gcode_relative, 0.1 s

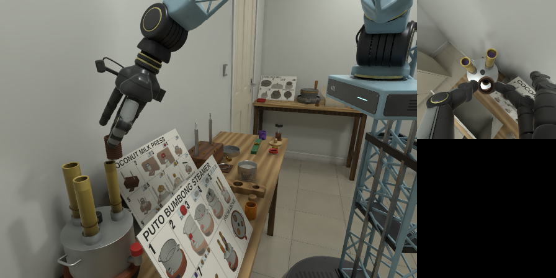R 837 310 405, 47 18 -87, 36 -93 0, 31, tips 0 -29 175, 30 99 175, 0 25 178, -30 95 176. Base. Camera 581 897 605, 4 -94 -34, -100 -4 -1

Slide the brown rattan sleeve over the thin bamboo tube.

G91 G1 X3.4 Y0.9 Z-4.2 A-0.2 B-0.1 C0.0 S16.0
